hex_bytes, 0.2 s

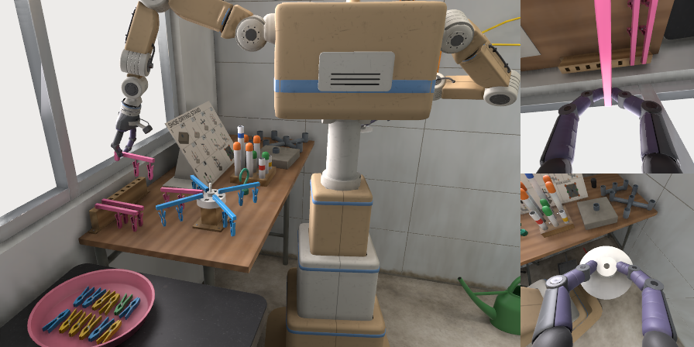R 400 414 1489, -55 65 53, 70 0 72, 27, tips 0 -23 146, 0 21 147. L -455 420 1208, -33 94 12, -36 -1 -93, 5, tips 0 12 144, 0 -10 146. Base. Camera 648, 0 38 92, 100 1 0

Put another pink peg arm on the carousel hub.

802801804800800800E888008008008008008008C05F27AD87F82393BFFF800800800800800800800800800
